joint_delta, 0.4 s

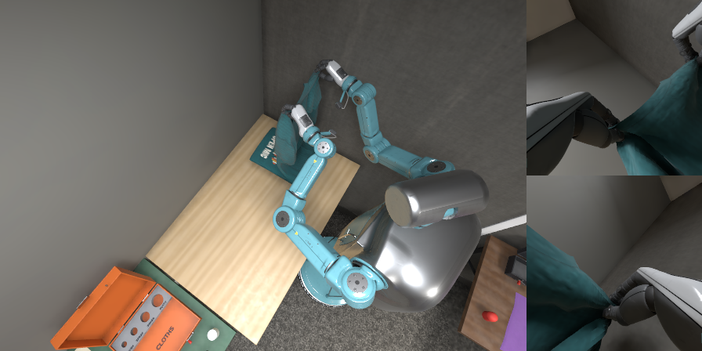R joints 48 17 2 105 10 -59 6, 642 -323 582, 82 -6 -57, 57 -4 82, 0, tips 16 39 125, 22 50 125, 4 49 126. L joints 72 -3 -58 92 -16 -76 58, 596 -81 582, 81 -11 -57, -57 8 -82, 0, tips 15 -42 124, 22 -51 126, 4 -49 125. Torso joints 441. Base. Camera 206 435 1385, 30 -29 -91, -72 -69 -2

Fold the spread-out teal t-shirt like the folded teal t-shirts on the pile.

R478507490485497529511500t506542475i496472484m502484490 L403451584490426554416500t506459475i496529483m501514492 T542 B500500500
